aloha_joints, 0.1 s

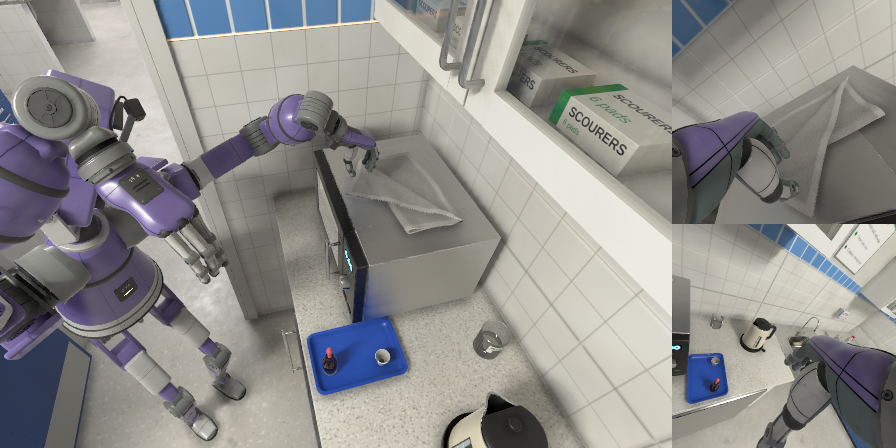R joints 160 12 -80 71 -81 106 -118, 420 18 1457, 0 0 -100, 100 0 0, 96, tips 15 -12 123, 21 106 124, 4 106 125, -13 107 122. L joints 127 76 -71 93 56 -107 57, 450 523 1268, 5 5 -100, -57 -82 -7, 33, tips 15 -23 125, 21 -70 125, 4 -71 125, -12 -71 122. Torso joints 480. Camera 774 -155 1857, -35 59 -73, 86 51 0
[2.210, 1.334, -1.240, 1.631, 0.980, -1.865, 0.988, 0.34, 0.015, -0.023, 0.125, 0.021, -0.070, 0.125, 0.004, -0.071, 0.125, -0.012, -0.071, 0.122, 2.792, 0.202, -1.398, 1.244, -1.419, 1.849, -2.058, 1.00, 0.015, -0.012, 0.123, 0.021, 0.106, 0.124, 0.004, 0.106, 0.125, -0.013, 0.107, 0.122, 0.480]

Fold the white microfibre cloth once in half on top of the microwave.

[2.189, 1.373, -1.236, 1.679, 1.008, -1.889, 1.011, 0.34, 0.015, -0.022, 0.124, 0.021, -0.071, 0.125, 0.004, -0.071, 0.125, -0.013, -0.071, 0.122, 2.791, 0.202, -1.398, 1.244, -1.420, 1.848, -2.059, 1.00, 0.015, -0.012, 0.123, 0.021, 0.106, 0.124, 0.004, 0.106, 0.125, -0.013, 0.107, 0.122, 0.480]
